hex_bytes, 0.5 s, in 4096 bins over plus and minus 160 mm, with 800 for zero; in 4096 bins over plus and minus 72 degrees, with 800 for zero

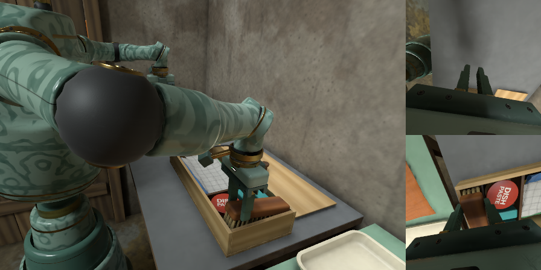R 94 355 423, 0 100 0, -40 0 92, 45. L -175 276 1015, 1 100 0, 92 -1 39, 16. Base. Camera 1263, 1 39 92, 100 -3 0

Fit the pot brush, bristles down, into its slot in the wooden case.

7FC7FE859800800800A8E800800800800800800DA0800800800
